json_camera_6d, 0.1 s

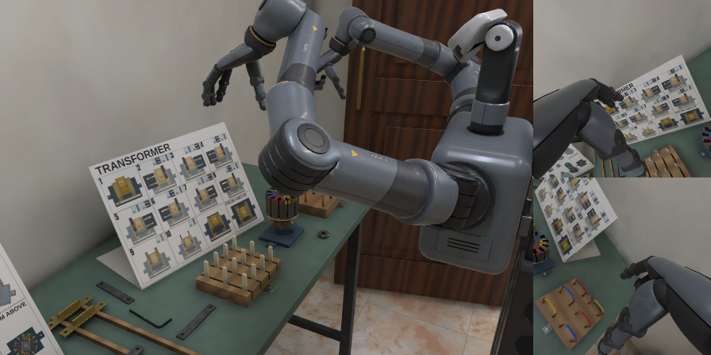R 161 -233 1420, 14 91 40, -98 6 19, 71, tips 17 -13 122, 29 105 124, 6 43 75, -13 40 67. L -59 -165 1058, 0 91 42, 89 19 -41, 96, tips 17 13 122, 29 -106 123, 6 -107 125, -18 -107 121. Base. Camera 704, 0 -91 -42
{"right": {"position": [0.161, -0.233, 1.420], "rotation": [-0.152, 0.416, -0.897, -0.979, 0.064, 0.195], "gripper": 0.071, "thumb": [0.017, -0.013, 0.122], "index": [0.029, 0.105, 0.124], "middle": [0.006, 0.043, 0.075], "ring": [-0.013, 0.040, 0.067]}, "left": {"position": [-0.059, -0.165, 1.058], "rotation": [0.455, -0.377, 0.807, 0.890, 0.190, -0.414], "gripper": 0.096, "thumb": [0.017, 0.013, 0.122], "index": [0.029, -0.106, 0.123], "middle": [0.006, -0.107, 0.125], "ring": [-0.018, -0.107, 0.121]}, "base": [0.000, 0.000, 0.000]}

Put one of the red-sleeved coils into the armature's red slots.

{"right": {"position": [0.157, -0.223, 1.420], "rotation": [0.100, 0.391, -0.915, -0.976, 0.215, -0.015], "gripper": 0.071, "thumb": [0.017, -0.013, 0.122], "index": [0.029, 0.105, 0.123], "middle": [0.006, 0.043, 0.075], "ring": [-0.013, 0.041, 0.067]}, "left": {"position": [-0.059, -0.165, 1.058], "rotation": [0.455, -0.377, 0.807, 0.890, 0.189, -0.414], "gripper": 0.096, "thumb": [0.017, 0.013, 0.122], "index": [0.029, -0.106, 0.123], "middle": [0.006, -0.107, 0.125], "ring": [-0.018, -0.107, 0.121]}, "base": [0.000, 0.000, 0.001]}
